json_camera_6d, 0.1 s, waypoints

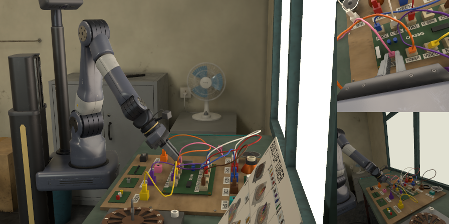R 29 155 1498, 66 75 7, -16 22 -96, 15. Base. Camera 1317, -2 -98 -22
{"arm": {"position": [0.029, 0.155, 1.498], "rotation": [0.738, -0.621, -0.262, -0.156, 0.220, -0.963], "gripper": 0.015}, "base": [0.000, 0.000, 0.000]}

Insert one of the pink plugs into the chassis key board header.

{"arm": {"position": [0.029, 0.167, 1.501], "rotation": [0.742, -0.617, -0.262, -0.157, 0.221, -0.963], "gripper": 0.000}, "base": [0.000, 0.000, 0.000]}
